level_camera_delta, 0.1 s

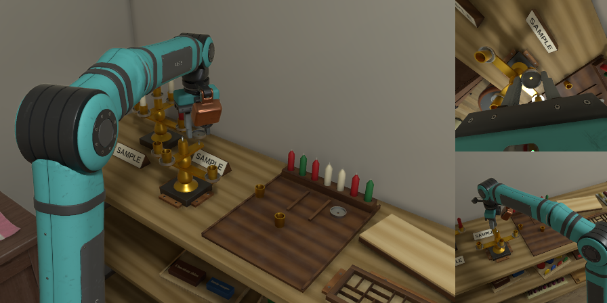R -89 617 1151, 0 100 0, 93 0 36, 40. Camera 782, -1 51 86, 100 2 0

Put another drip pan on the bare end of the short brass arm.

R499516500500500500490
